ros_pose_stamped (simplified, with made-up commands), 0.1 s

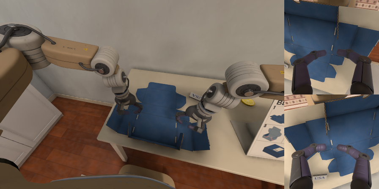R 382 -127 897, 2 19 -98, 24 95 19, 26, tips 0 -21 130, 0 21 131. L 389 136 896, 1 -19 -98, -19 96 -19, 25, tips 0 21 130, 0 -21 131. Base. Camera 119 18 1371, 65 15 -75, 22 -98 0
right_pose: {position: {x: 0.3823, y: -0.1274, z: 0.8966}, orientation: {x: -0.120, y: -0.988, z: -0.097, w: 0.004}}
right_gripper: {position: 0.0256}
right_thumb: {thumb_x: 0.0000, thumb_y: -0.0214, thumb_z: 0.1298}
right_index: {index_x: 0.0000, index_y: 0.0208, index_z: 0.1308}
left_pose: {position: {x: 0.3887, y: 0.1356, z: 0.8962}, orientation: {x: 0.096, y: -0.991, z: 0.095, w: 0.006}}
left_gripper: {position: 0.0253}
left_thumb: {thumb_x: 0.0000, thumb_y: 0.0211, thumb_z: 0.1303}
left_index: {index_x: 0.0000, index_y: -0.0208, index_z: 0.1307}
base: {forward: 0.0000, left: 0.0000, turn_left: 0.000}

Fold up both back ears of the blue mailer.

right_pose: {position: {x: 0.4265, y: -0.1388, z: 0.8887}, orientation: {x: -0.070, y: -0.993, z: -0.092, w: -0.016}}
right_thumb: {thumb_x: 0.0000, thumb_y: -0.0211, thumb_z: 0.1297}
right_index: {index_x: 0.0000, index_y: 0.0213, index_z: 0.1313}
left_pose: {position: {x: 0.4335, y: 0.1450, z: 0.8884}, orientation: {x: 0.042, y: -0.995, z: 0.092, w: -0.015}}
left_gripper: {position: 0.0257}
left_thumb: {thumb_x: 0.0000, thumb_y: 0.0209, thumb_z: 0.1303}
left_index: {index_x: 0.0000, index_y: -0.0216, index_z: 0.1308}
base: {forward: -0.0002, left: 0.0000, turn_left: 0.000}
